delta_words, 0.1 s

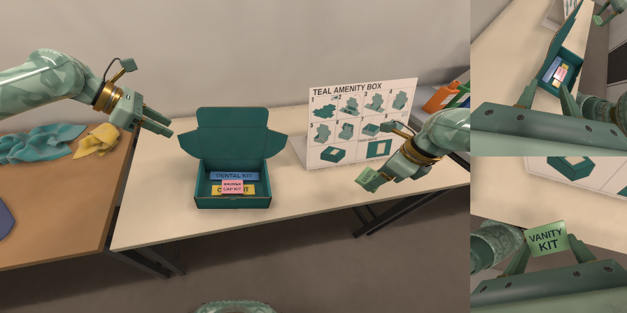R 407 427 288, -9 99 11, 79 0 62, 74. L -181 301 367, 66 73 18, 34 -7 -94, 44. Base. Head 0 49. Camera 1336, 0 75 66, 100 0 0

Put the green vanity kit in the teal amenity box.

R left 62 away 4 cw 6 close 9 L right 31 up 19 away 32 tipaway 5 cw 15 tipright 7 close 5 B500500500
